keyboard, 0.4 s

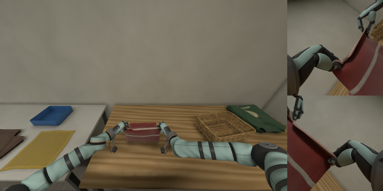R 103 520 448, -25 69 68, -24 -72 65, 0, tips 17 30 105, 18 42 105, 4 34 101. L -106 520 448, 44 69 57, -42 72 -55, 0, tips 12 -33 104, 18 -39 105, 4 -41 106. Base. Head 0 30. Camera 732, 0 52 86, 100 0 0

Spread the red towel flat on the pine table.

R> w9 L> w8 B -7 0 0.0
